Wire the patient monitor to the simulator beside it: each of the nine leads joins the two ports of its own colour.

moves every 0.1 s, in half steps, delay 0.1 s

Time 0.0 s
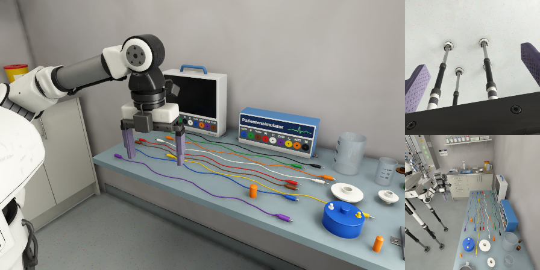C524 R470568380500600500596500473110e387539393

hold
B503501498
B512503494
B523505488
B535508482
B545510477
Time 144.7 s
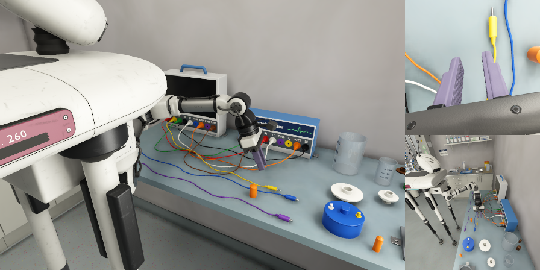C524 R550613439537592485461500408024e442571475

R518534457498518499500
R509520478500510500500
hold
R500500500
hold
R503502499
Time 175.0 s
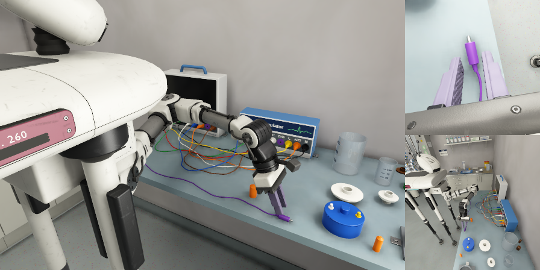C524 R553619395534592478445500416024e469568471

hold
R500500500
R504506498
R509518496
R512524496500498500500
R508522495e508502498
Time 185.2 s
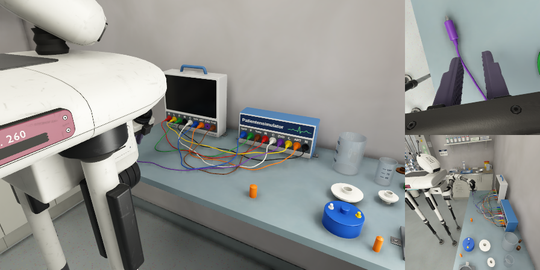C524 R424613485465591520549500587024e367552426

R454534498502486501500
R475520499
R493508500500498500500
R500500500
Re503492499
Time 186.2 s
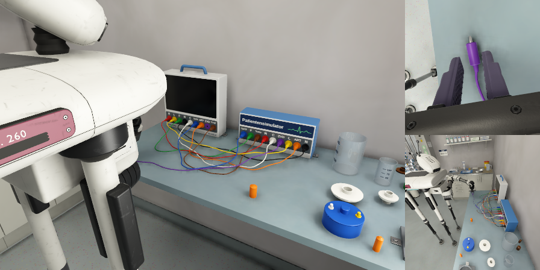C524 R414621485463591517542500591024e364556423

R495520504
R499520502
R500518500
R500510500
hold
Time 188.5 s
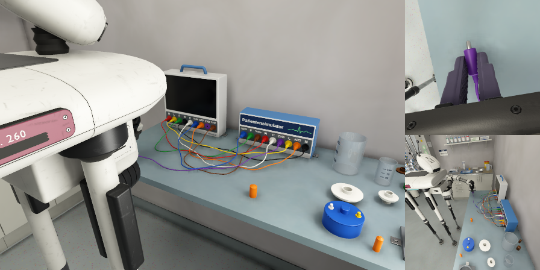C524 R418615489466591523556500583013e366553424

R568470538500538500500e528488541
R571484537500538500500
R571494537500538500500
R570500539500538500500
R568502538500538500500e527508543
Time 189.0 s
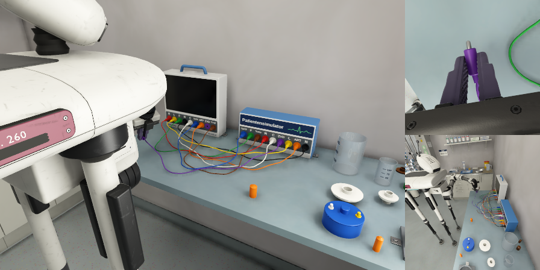C524 R437609499476591533582501558013e374553437

R569502536501538498500e530508540
R571500537501538498500e530510540
R571500537500538500500e531512541
R569500536500538500500e532512539
R570500534500538500500e533514537
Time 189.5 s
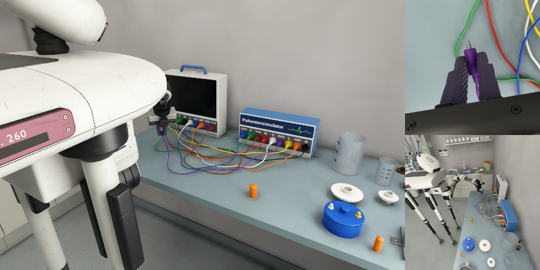C524 R456610509489591539597501525013e383555448

R570500534500538500500e534514536
R572500536501538498500e537514535
R570500534501538498500e537516535
R569500533500538500500e540516534
R570502534500538500500e543516534
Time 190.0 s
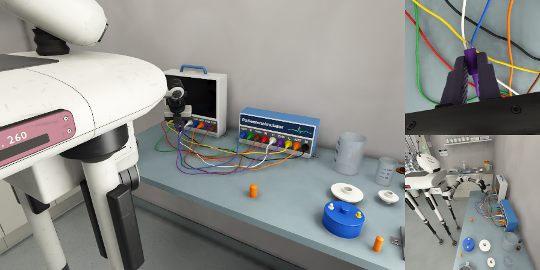C524 R475610519504591541599500489013e393559458

R570510534500538500500e543524534
R569518533500536500500e544524532
R561524531500532500500
R552524530501528498500
R539516529501522498500
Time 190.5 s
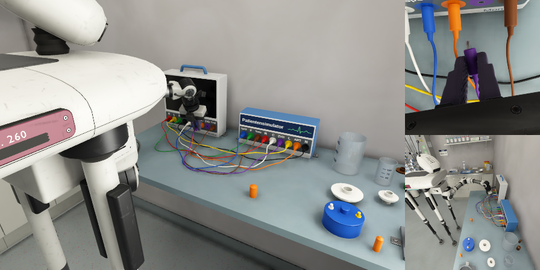C524 R494614528517592536590501456013e405566466

R525508525500516500500
R512502515
hold
hold
hold
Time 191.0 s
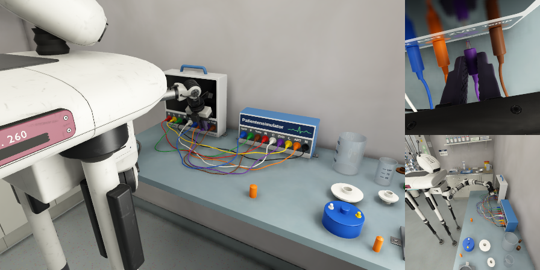C524 R498616533521591535586500448013e408568468

hold
R501500506501502498500
R504500509
R505500510
R508498510
R509500512
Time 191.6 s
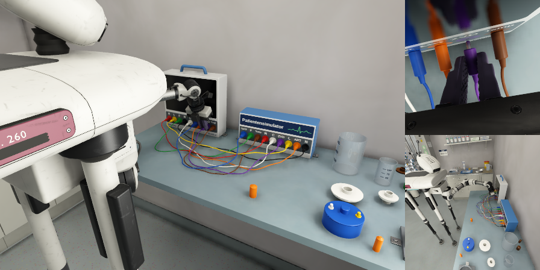C524 R499616534522591535585500447013e409569469

R509500515e514492504
R512500519e516494505
R514500523
R512500519
hold
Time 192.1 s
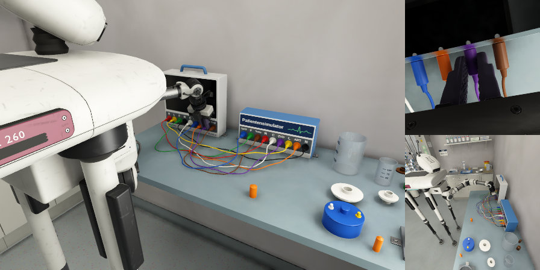C524 R500616536520592533585500447013e413568470

R505500508
R500500500
R498500499
hold
hold
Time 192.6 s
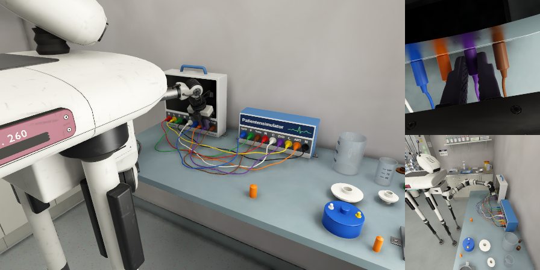C524 R500616536522591535585500447013e411568469

R500500500500500500511
hold
hold
hold
hold
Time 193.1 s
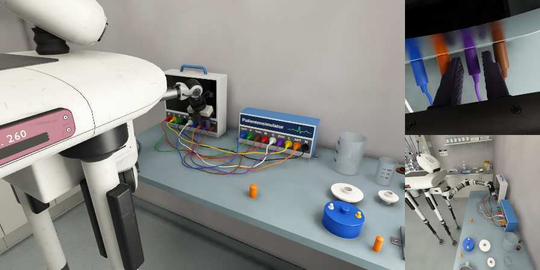C524 R500616536522591535585500447024e411568469

hold
R493478489
R484458473
R472448454e464466478
R464450437500500500540e449464468
R456452428500500500540e441470463
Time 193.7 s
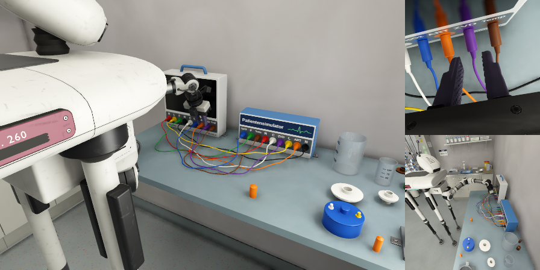C524 R495606527522591536585500447024e403562465

R451458420500500500540e437476458
R447466415499500502540e435480453
R445470414497500501540e436484448
R446470412497500501540e437488446
R448472413498500499540e441490444
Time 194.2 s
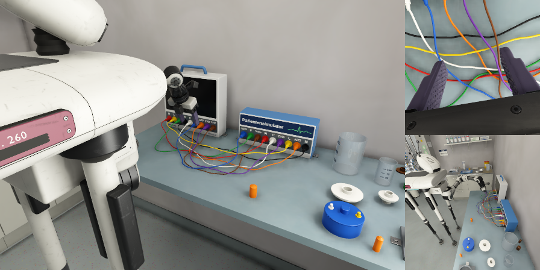C524 R481595504521591536585500448075e385557451

R450474417500500500535e443494443
R453474424e451496446
R465482443e467496458
R479490466e480500476
R492496486e492500490
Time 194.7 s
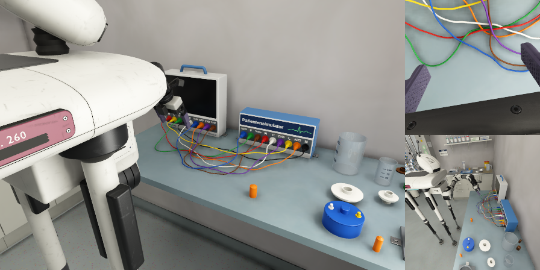C524 R470590487521591536585501448110e375556440

R498498496
hold
hold
hold
hold
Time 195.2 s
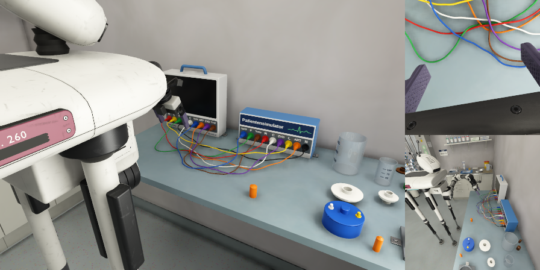C524 R470589486521591536585501448110e374556439

hold
hold
hold
hold
hold
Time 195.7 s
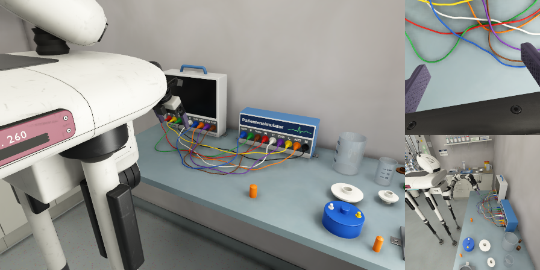C524 R470589486521591536585501448110e374556439

done
